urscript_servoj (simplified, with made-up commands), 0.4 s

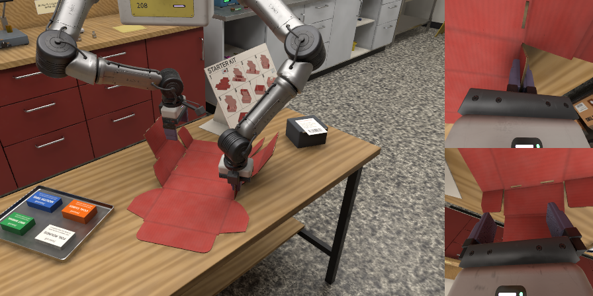R joints 66 4 -118 108 65 -67 33, 243 57 134, -16 3 -99, 97 -18 -16, 94. L joints 63 39 -115 83 81 -59 -140, 416 274 39, -25 4 -97, 17 99 0, 2. Torso joints 529. Base. Camera 1319 316 740, -84 -8 -53, -10 100 0
right: servoj([1.1562, 0.0720, -2.0641, 1.8877, 1.1276, -1.1621, 0.5769])
right: rq_move(1)
left: servoj([1.0948, 0.6771, -2.0021, 1.4430, 1.4174, -1.0225, -2.4464])
left: rq_move(249)
set_torso([0.529])
set_base([0.000, 0.000, 0.0000])

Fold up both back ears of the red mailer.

left: rq_move(210)
